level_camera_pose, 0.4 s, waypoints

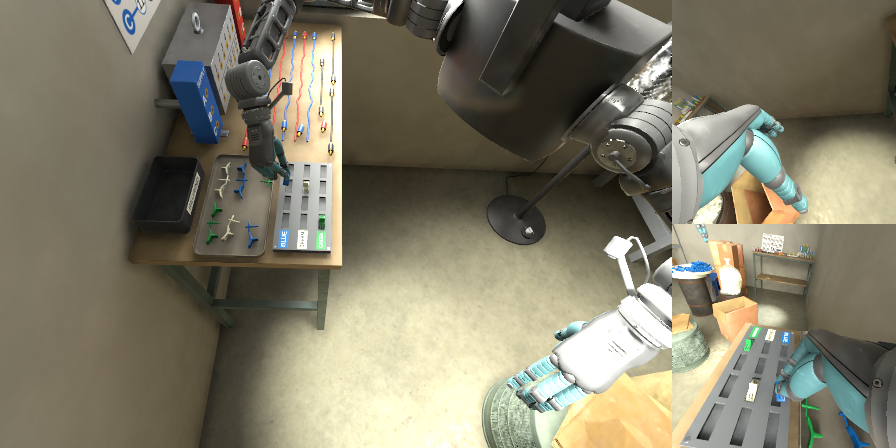R -89 639 503, 42 91 -5, -18 3 -98, 0, tips 14 38 124, 17 50 125, 6 44 67, -10 41 59. L 340 513 66, 0 100 0, 79 0 62, 96, tips 15 12 123, 21 -106 124, 4 -106 125, -13 -107 122. Camera 700, 5 87 50, 100 -5 0
R478660376542591495482503402000t500500500i500500500m500500500r500500500 L585628266500600500579500562096t500500500i500500500m500500500r500500500

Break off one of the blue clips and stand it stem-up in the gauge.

R478662375547588495479506402000t502507498i500499499r500500501
